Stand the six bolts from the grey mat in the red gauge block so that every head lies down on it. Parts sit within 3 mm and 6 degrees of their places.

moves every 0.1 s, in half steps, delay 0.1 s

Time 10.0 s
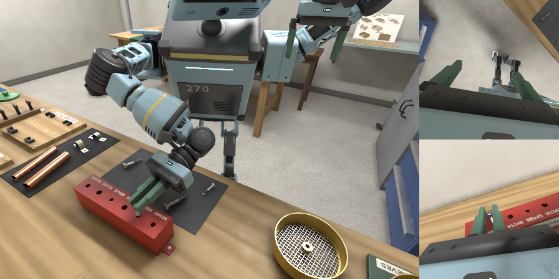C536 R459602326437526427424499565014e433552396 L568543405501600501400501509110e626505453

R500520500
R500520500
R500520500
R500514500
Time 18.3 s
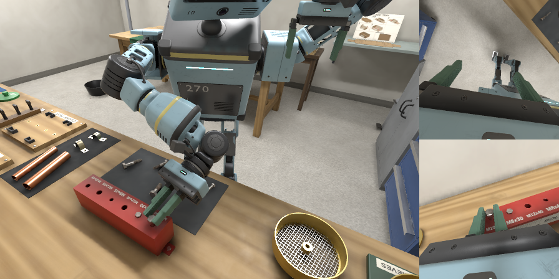C536 R469606320439534429424498564018e442555395 L568543405501600501400501509110e626505453

R502512500
R500504500
hold
hold
R500502500502500500511
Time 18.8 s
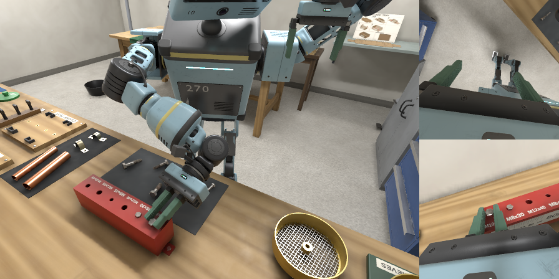C536 R469609320439534429424498564018e442558395 L568543405501600501400501509110e626505453

hold
hold
hold
R504498503504498503500
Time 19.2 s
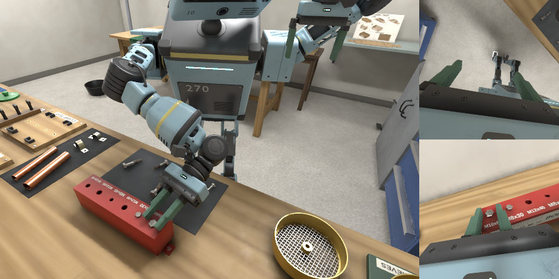C536 R469609320439534429424497565029e442558395 L568543405501600501400501509110e626505453

R509488507511494506500
R515480518522490513500
R522478530534484519500e501458504
R531482537545478525500
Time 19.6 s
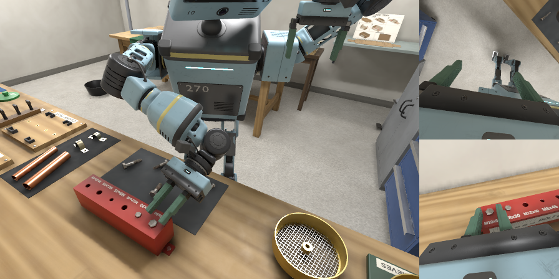C536 R471606323440539430421484559029e442555395 L568543405501600501400501509110e626505453

R536490542554472530500
R536498546558466533500
R534500543560462533500
R532504541560458531500
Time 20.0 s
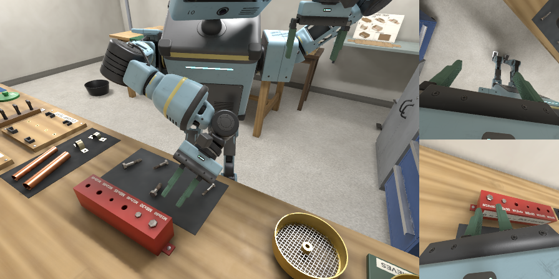C536 R479604333445553436419448526029e444546397 L568543405501600501400501509110e626505453

R533506539558454529500
R529508537554454528500
R529508537555450526500
R529510537553446524500
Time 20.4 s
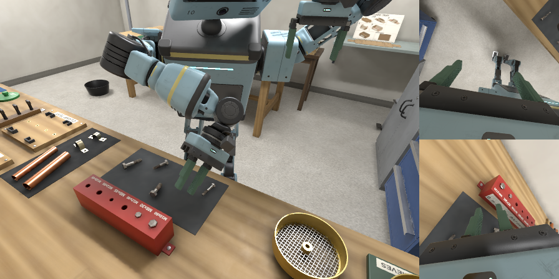C536 R486605341453568445433431472029e444542398 L568543405501600501400501509110e626505453

R527510534551444524500
R527512534549442521500
R527514534548440519500
R527514536546438517500
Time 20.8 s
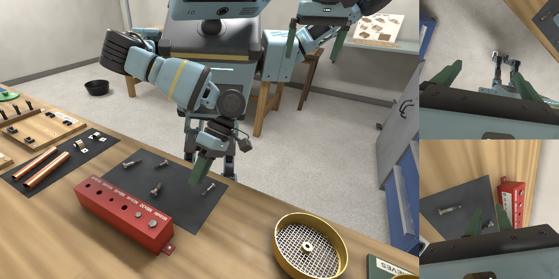C536 R492608349462581455467443425029e444540398 L568543405501600501400501509110e626505453

R527516536545438513500
R527516534543436510500
R529518535539432510500
R531520537537430507500
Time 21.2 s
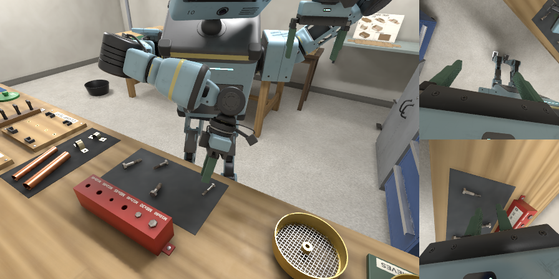C536 R498611357472591468514471405029e442542398 L568543405501600501400501509110e626505453

R529524537536430505500
R526524532532436503500
R522524528526442500500
R514520518518454499500
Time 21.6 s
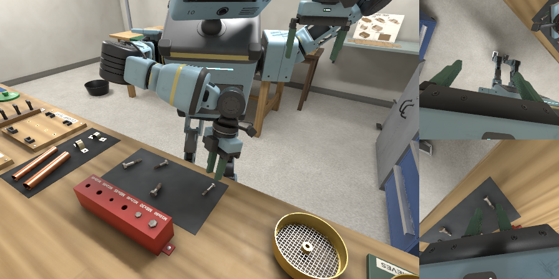C536 R504616365483597481560495420029e442546397 L568543405501600501400501509110e626505453

R506514511512468498500
R501510504508480497500
hold
hold
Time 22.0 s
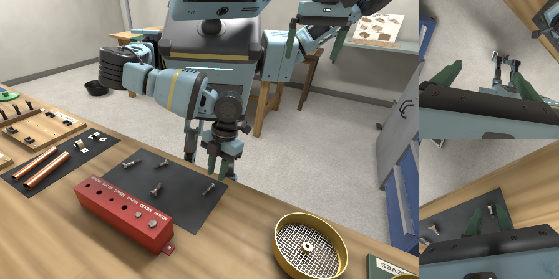C536 R506619367488598486576500435029e440549396 L568543405501600501400501509110e626505453

hold
R498520498500500502500
R495540495500498502500
R495538495
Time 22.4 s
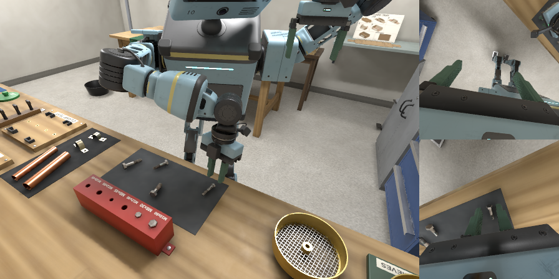C536 R505622366487598486576501435029e440550396 L568543405501600501400501509110e626505453

R497524495
R498516498
R500510498
Re504492501
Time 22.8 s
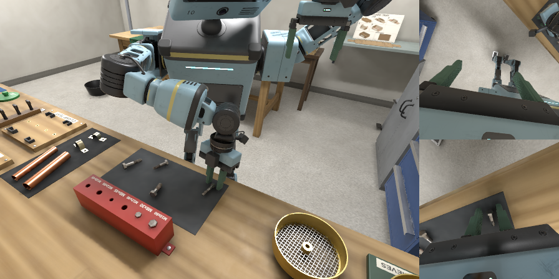C536 R505627366488598486577501436029e440554396 L568543405501600501400501509110e626505453

hold
hold
R500500500500500500471
hold
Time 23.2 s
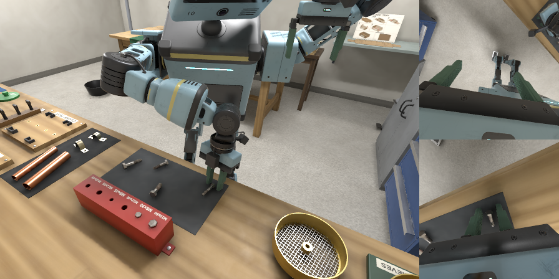C536 R505627365488598486577501436028e441553396 L568543405501600501400501509110e626505453

hold
hold
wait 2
R496486499496510501500
R490472497492520501500
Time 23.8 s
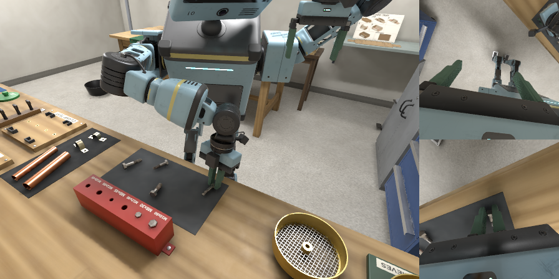C536 R505627365487598486577501436014e441553396 L568543405501600501400501509110e626505453

R477460489486534502500
R462454482479546503500
R451452479474556500500
R443452475468564499500
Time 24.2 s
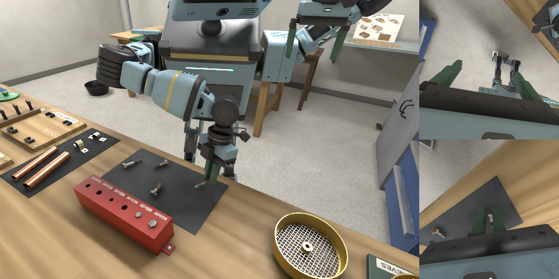C536 R500620363482596479559494419014e439547396 L568543405501600501400501509110e626505453

R443458475462568496500
R443462475460568494500
R445468476459566492500
R445470476455564489500
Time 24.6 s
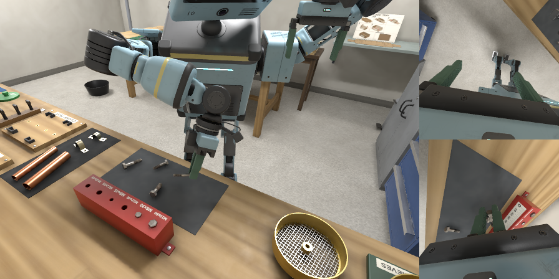C536 R487610358470589466513468406014e433540398 L568543405501600501400500509110e626505453

R449472476451562487500
R449474478450562483500
R449474478448560480500
R449476476447556478500
